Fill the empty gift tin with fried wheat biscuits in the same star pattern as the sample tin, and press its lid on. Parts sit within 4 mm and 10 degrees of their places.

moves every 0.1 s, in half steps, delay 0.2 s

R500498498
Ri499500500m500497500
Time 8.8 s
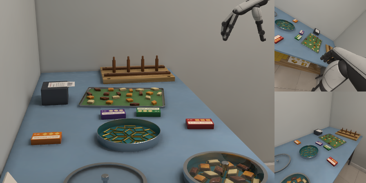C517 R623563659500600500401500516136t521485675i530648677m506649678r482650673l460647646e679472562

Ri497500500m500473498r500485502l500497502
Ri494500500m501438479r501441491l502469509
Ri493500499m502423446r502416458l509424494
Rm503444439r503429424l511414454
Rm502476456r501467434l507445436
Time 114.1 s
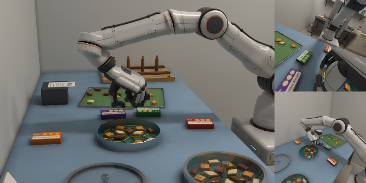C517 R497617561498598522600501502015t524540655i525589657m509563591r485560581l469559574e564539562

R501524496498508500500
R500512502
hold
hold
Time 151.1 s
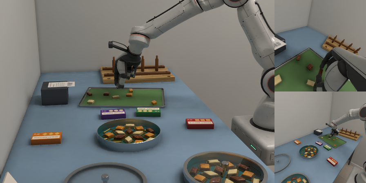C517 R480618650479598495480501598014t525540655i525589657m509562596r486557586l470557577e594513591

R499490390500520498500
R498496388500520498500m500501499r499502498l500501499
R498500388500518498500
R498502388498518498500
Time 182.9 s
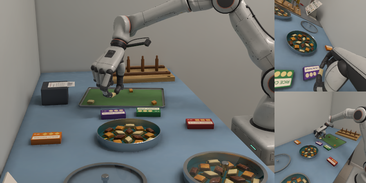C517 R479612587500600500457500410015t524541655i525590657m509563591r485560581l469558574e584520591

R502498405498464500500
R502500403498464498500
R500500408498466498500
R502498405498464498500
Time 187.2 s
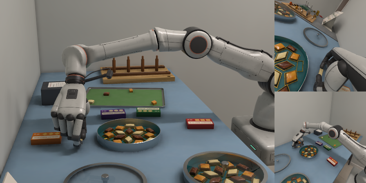C517 R457630522501600500494501400015t525541655i525590657m509563591r485560581l469558574e554554568

R500496502500500500500i499508500m500499508r500498506l500498505
R500488502m500500509r500499505
R502476502m500500508r500500503
R502458502m499499506r500500503l501500502
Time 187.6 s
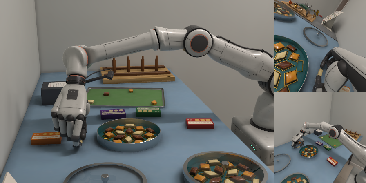C517 R456630522501600500494500400024t524535655i524598657m509562598r486558586l469556578e555553568

R502444500l501500502
R502454500500502500500m500500502r500500503l501500502
R502476502r500500503l501500502
R503514503r500500503l501500502
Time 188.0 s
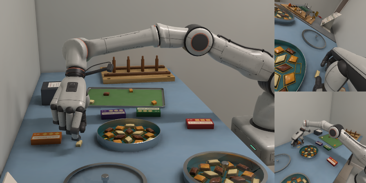C517 R456621522500600500493500400025t524534655i524599657m508561605r486558589l469556580e556551568

R502540502500502500500r500500503l500500502
R502544502r500499502l500500502
R502526502
R500510502l501499501
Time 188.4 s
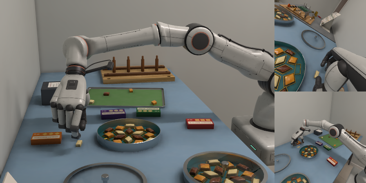C517 R456625522501600501492501400026t524534655i524599657m509562605r486558593l469556583e556552568

hold
hold
hold
R504506499
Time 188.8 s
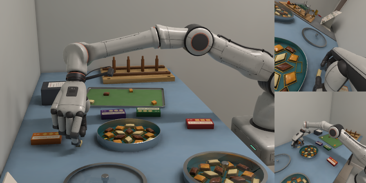C517 R456627522501600500492501400026t524534655i524599657m509562605r486557594l470555584e555552568

R504514499500498500500t500504500i500496500
R502516500t500506500i500494500
R500510502500498502500
R502504502i501494500
Ri501494500
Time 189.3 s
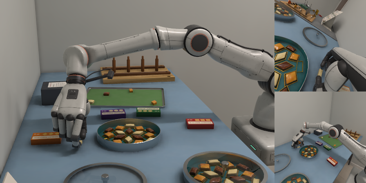C517 R456630522501600501493501400019t524538655i524595657m509562605r486557594l470555584e555553568

Rt501502500i501494500
Rt501502500i501494500
Rt500500499i500498498
Rt500502498i500497497m500500497r500501497l500501498
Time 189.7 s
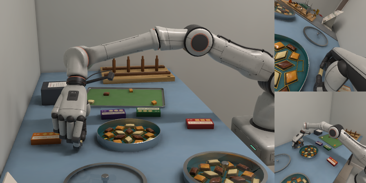C517 R456631522500600501493501400015t524540655i525589658m509562605r486557594l470555584e555552568

R502496502t500503498m500499495r500500496l501501496
R502486502t501505499i501496499r500500496
R504474501500498500500m500500495r500500496l501501496
R509458502500490500500m500500495r500500496l501501497
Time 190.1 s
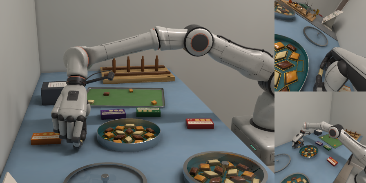C517 R456631522500600501493501400015t524539654i525588656m509562603r486558591l470556582e555552568

R515448503500480500500r500501496l500501497
R526446507500474498500m500500496r500501496l500501497
R537456508500472498500m500500496r500501496l500501497
R547470510500472498500
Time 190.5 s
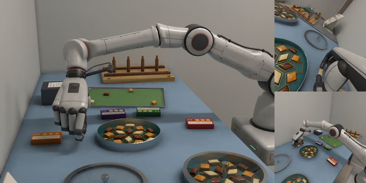C517 R459622522499600501503501400014t524540655i525588657m509561596r486558586l470557577e555553568

R558482512500472498500m500501497r499502498l500501498
R562496513501470496500
R560508512501470496500
R551524509501472496500
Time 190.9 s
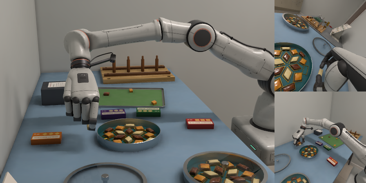C517 R469616524499600500524500403014t524540655i525588657m509562592r486559582l469559574e559545568

R541534510502474498500
R526534507502480498500
R513522503500488498500
R504510501
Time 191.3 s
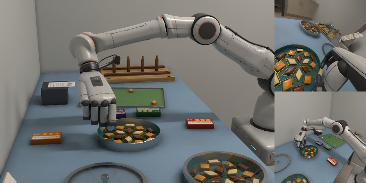C517 R477621526499600501541501409015t524540655i525588657m509563591r485560582l469559574e561543568

R502504502
hold
hold
R502506502502498498500t500504498i500497499
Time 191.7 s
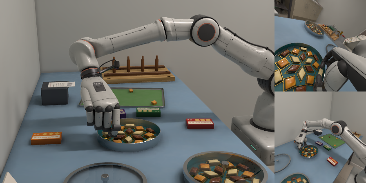C517 R479624526500600500546500411015t524540655i525588657m509563591r485560582l469559574e560544567

R502514502t500501500i500499500
R502512500t500499500i500501500
Rt500498500i500501500
Rt500497500i500503500
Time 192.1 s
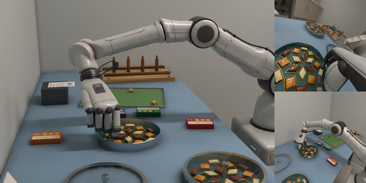C517 R479626526501600501547500412015t524540655i525589657m509563591r485560582l469559574e559546567

R500496502t499494500i499508500m500499505r500498503l500499502
R502488500t500497500m500500509r501496505l501496505
R501476496t500499500m500499510r500498509l501497505
R502462483500506500500m500500508l500499503
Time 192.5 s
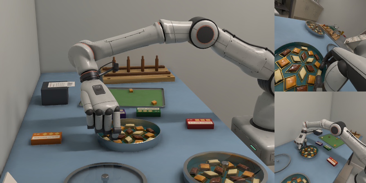C517 R479626526501600501547500412022t524535655i525594657m509562594r486558584l469558575e559546567

R503454467500512500500t500504499i500499499m500500506r500501507l501500506
R505456440500514500500t500504500i500497500r500500503l501500502
R507466419500512502500t500503500i500498500r500500502l501500502
R507480402500512502500l500500502
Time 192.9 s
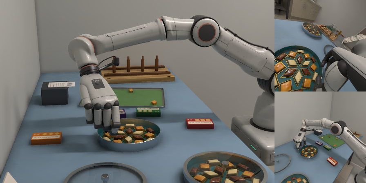C517 R479619522501600501543500410022t524536655i524597657m509562604r486557592l469556580e560543566

R506488394498514502500
R507494390498514500500
R507498392498514500500
R505500392498514502500
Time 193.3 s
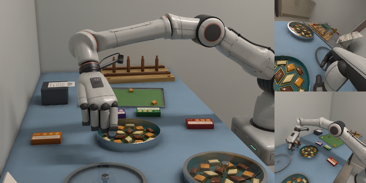C517 R480614502502600502534501406018t524539655i524595657m509562605r486557594l469556584e562543558

R506500394497514503500
R507506398497514503500
R506512405497514503500
R504520423497514503500
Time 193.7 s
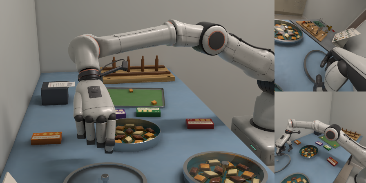C517 R482615476502600502523501403018t524539655i524595657m509562605r486557594l469556584e562550546

R501526449497512503500
R500526471497510503500
R499522488498508502500
R500510500
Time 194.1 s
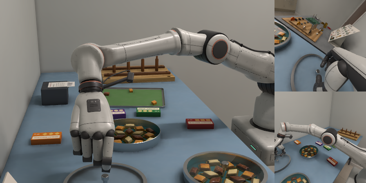C517 R482619462502600501514501401018t524539655i524595657m509562605r486557594l469556584e563554541

hold
hold
hold
hold
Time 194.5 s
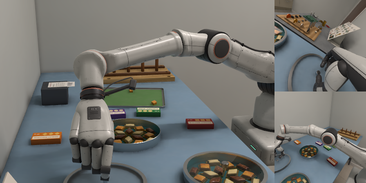C517 R482622460502600501511501401018t524539655i524595657m509562606r486557594l469556584e564552540

R500506502
R500518502498502502500
R500524502
R502520502t500501500i500497500
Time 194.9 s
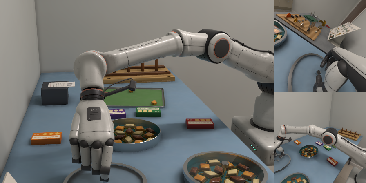C517 R482624460501600500510500401018t524539655i524595657m509562606r486557594l469556584e564552541

R502516502t500504500i500495500
R502512502i500495500
Ri501495500
Rt500502500i501495500
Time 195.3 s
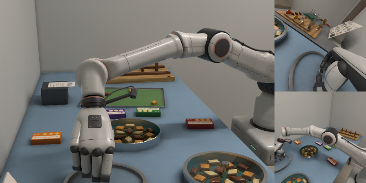C517 R482628460501600500510500400013t524542655i524591657m509562605r486557594l469556584e564552540

Rt500502500i501494500
Rt500503500i500494500
Rt500503500i500494500
Rt500504500i500500499
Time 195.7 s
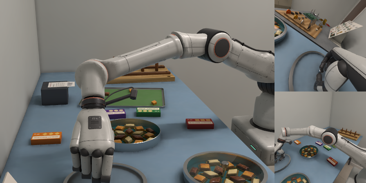C517 R482628460501600500510500400008t524544655i525585657m509562605r486557594l469556584e564552540

Rt501502499i501497498m499500499
R503488503t501506497i502493496m500500496r500501496l501500497
R503474505t501509495i502488494m500499495r500500496l501501496
R503456514m500500495r500500496
R506444527t501511496i502488495m500500495r500500496l501501496
